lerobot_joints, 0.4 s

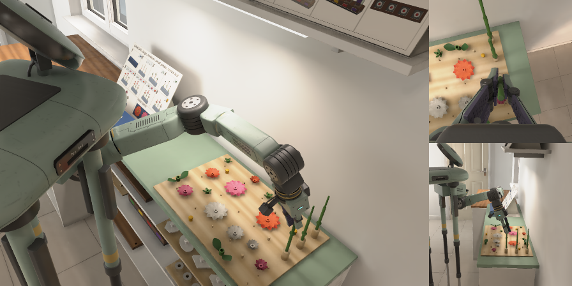R joints 54 110 85 77 94 96 98, 239 -645 174, 25 -29 -93, -75 -66 0, 8. Torso joints 613. Base. Camera -438 -566 878, 78 20 -59, 29 -95 7
{"j1.pos": 53.9, "j2.pos": 109.8, "j3.pos": 85.2, "j4.pos": 77.2, "j5.pos": 93.9, "j6.pos": 95.9, "j7.pos": 98.4, "grip.pos": 7, "t1.pos": 612.9, "forward.pos": 0.0, "left.pos": 0.0, "turn_left.pos": 0.0}

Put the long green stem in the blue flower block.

{"j1.pos": 54.1, "j2.pos": 110.4, "j3.pos": 84.8, "j4.pos": 76.4, "j5.pos": 93.5, "j6.pos": 96.4, "j7.pos": 99.0, "grip.pos": 0, "t1.pos": 613.0, "forward.pos": 0.1, "left.pos": 0.1, "turn_left.pos": 0.0}
